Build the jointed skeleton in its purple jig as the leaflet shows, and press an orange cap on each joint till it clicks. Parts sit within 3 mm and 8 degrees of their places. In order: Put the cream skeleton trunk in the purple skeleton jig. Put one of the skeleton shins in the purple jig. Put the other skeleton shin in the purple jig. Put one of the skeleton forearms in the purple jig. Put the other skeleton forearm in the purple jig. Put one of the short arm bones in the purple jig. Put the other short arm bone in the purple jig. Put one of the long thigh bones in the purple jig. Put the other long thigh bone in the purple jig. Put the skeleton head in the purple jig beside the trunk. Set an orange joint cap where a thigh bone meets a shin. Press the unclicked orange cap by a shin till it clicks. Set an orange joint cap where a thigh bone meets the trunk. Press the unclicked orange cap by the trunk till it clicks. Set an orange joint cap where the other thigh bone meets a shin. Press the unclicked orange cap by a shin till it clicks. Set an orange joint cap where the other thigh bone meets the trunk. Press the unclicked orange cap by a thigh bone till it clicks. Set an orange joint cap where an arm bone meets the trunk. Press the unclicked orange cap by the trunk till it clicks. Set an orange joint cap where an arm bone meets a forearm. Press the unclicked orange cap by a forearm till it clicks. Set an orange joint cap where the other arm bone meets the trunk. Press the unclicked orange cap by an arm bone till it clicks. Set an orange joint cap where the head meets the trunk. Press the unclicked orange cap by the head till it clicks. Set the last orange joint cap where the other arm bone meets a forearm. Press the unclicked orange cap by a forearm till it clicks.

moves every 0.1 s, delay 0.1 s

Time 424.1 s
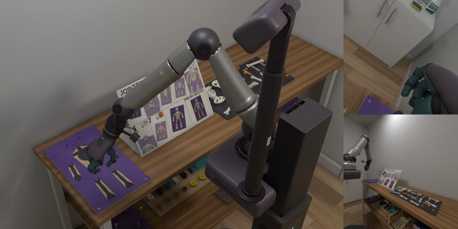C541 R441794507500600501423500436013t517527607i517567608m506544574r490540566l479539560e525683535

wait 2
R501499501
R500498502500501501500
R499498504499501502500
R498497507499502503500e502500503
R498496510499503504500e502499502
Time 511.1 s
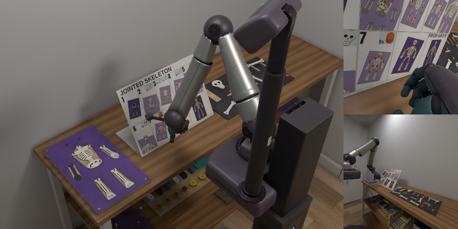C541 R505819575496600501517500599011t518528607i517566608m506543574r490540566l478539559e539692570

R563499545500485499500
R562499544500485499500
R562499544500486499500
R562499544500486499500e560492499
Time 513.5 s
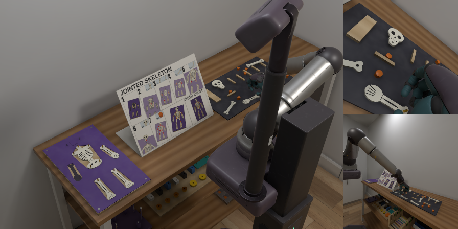C541 R600829658500600499441501581011t518528607i517566608m506543574r490540566l478539559e638723571

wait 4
R499499499
hold
hold
R496504500
R493509501
R489517502
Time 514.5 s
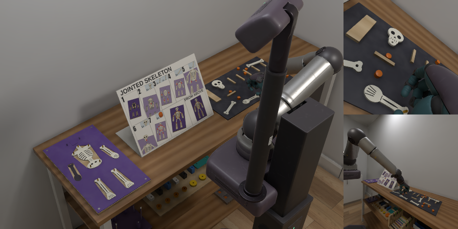C541 R599829658500600500441500581011t518528607i517566608m506543574r490540566l478539559e638724571

R488522503501499500500
R490523502
R494522501
R497517500
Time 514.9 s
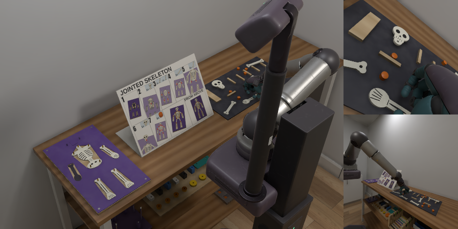C541 R596836659500600500440500580011t518528607i517566608m506543574r490540566l478539559e637728575

R498512499
R500506499
hold
hold
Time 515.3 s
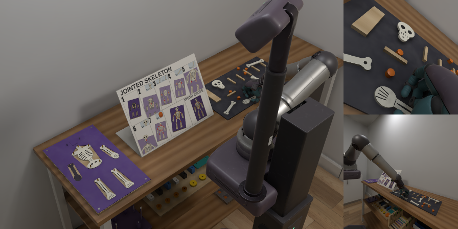C541 R595841659500600500440500580011t518528607i517566608m506543574r490540566l478539559e637731576

hold
hold
Rt500505500i501494500
hold
Ri501494500
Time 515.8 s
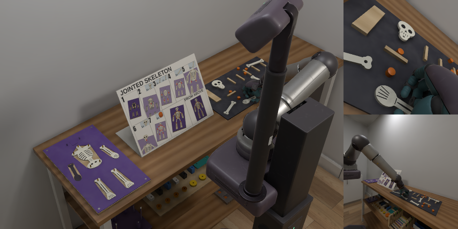C541 R595841659500600500440500580008t518531607i518563608m506543574r490540566l478539559e637732576

Ri501494500
Rt500501500i500494500
Rt500502500i500497500
R499500499t500500499i500498498r500500499
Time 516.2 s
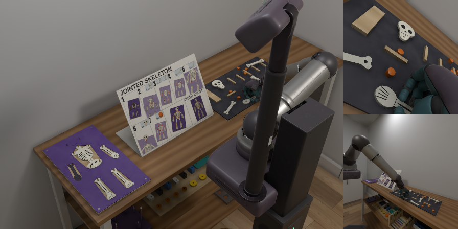C541 R595841659500600500440500580003t518533607i519557609m506543574r490540566l478539559e637732576

Rt500502498i501496497m500500498r500500497l501501498
R499496499m501500497
R500489499t500504498i500495498r500500497l501501497
R499478498t500505498m500500497r500500497
R498467497i501493497m500500497l500500498
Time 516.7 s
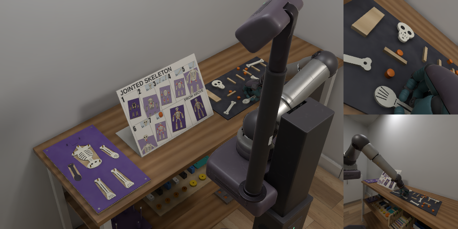C541 R595839659500600500440500580002t518533607i518557609m507543571r490540563l479540557e637731576

R493458491500498500500t500505497m500500497r500500497l500500498
R486452482500495500500m500500497l500501498
R476455470500492500500m500500497r500501497l501501498
R467465458500490500500
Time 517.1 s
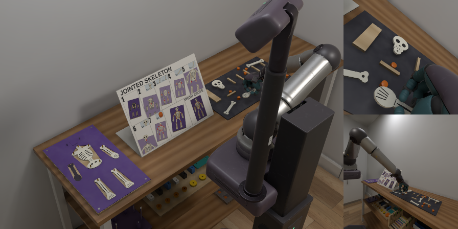C541 R593826656500600501438500578002t518533607i518557609m507543567r490540560l478540554e636721572

R460479449499488500500m500500497r500501498l500501498
R456489444499487500500
R454496443500487500500
R453498442500487500500m500501499r500501498l500500499
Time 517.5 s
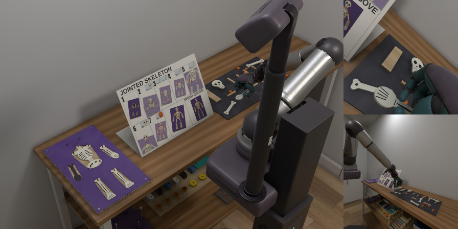C541 R580819640500600500428500570002t518533607i518557609m507543564r490541558l478542552e634711566

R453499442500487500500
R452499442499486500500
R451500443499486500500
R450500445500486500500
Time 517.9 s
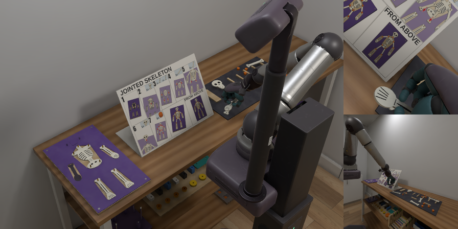C541 R565819622501600500419500558003t518533607i518557609m507544563r490542556l478542551e631705564

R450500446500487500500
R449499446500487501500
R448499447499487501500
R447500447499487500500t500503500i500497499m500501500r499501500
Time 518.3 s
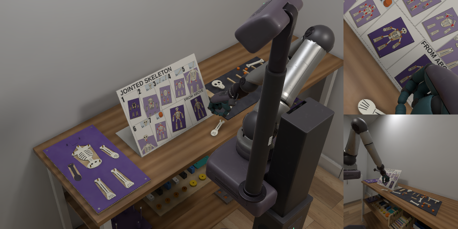C541 R549819605501600501411500546000t518537604i519551606m507544563r490542556l478542551e623699567

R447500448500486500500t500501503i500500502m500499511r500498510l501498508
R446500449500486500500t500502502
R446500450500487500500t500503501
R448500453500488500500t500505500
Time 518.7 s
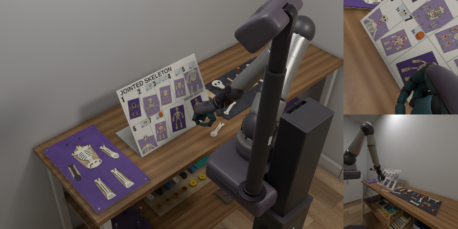C541 R531819588501600500405500532000t518539606i519552608m507543573r490540565l479539558e608694574

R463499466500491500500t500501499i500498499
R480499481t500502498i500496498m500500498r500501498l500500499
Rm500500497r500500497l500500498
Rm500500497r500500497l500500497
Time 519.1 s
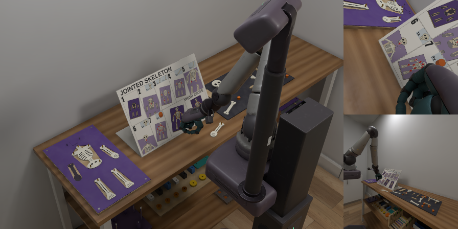C541 R520819578501600500403501523000t517540606i519551608m507543573r490540565l479539559e591691578

Rm500500497r500500497
Rl500501498
R503500501t500502500i500499499
R508502505500501500500t500497501i499504500m500500501r500500501l500500501
R516504512500503500500t500492500i498511500m499500502r500500502
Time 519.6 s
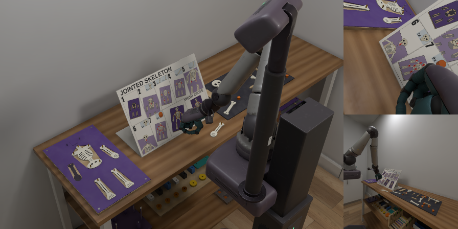C541 R520819578501600500403501522000t517539606i519551608m507543569r490540561l478540555e591691578

R527507521500507500500t500489500i498513500m500499504
R538511530500510500500i499510500r500500502l500500502
R547514538500514500500m500500502r500500502
R553516543500516501500m500501502r500500502l500500502
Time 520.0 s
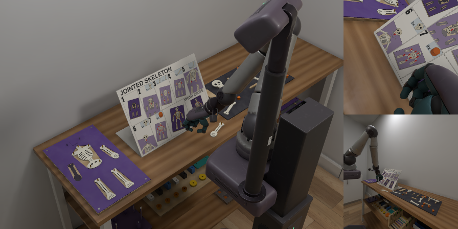C541 R527821584501600500404501528009t517530606i518564608m507542573r490540563l478540557e599694578

R555516544500516501500r500500502
R553515541500515500500
R547513536500513500500l501499501
R538511529500511500500
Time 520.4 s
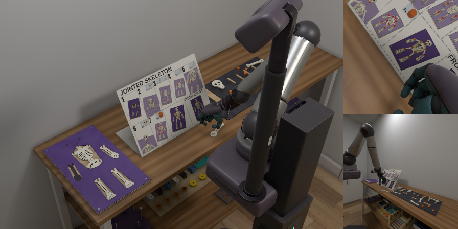C541 R543826598500600500410500544011t517528606i518565608m507543574r490540566l478540559e616702575

R528508522
R518505515501504500500
R510502508
hold
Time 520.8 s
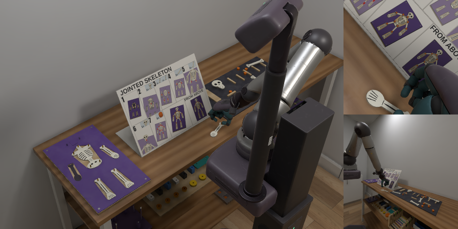C541 R554830606499600500415500553011t517528606i518565608m507543575r490540566l479539560e625706572

hold
hold
R497505499
R494511499500501499500
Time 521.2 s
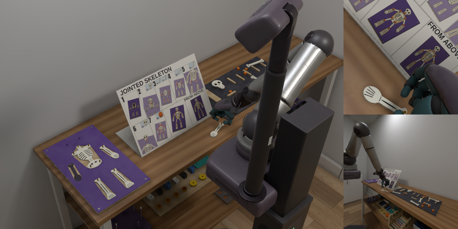C541 R555830607500600500415500553011t517528606i518565608m507543575r490540566l479539560e626707572

R491519499
R489524499
R491526499
R494524499
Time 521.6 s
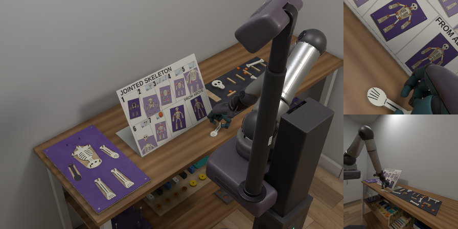C541 R552836607500600500416500554011t517528606i518565608m507543575r490540566l479539560e622709577

R497519499
R499513499
hold
hold
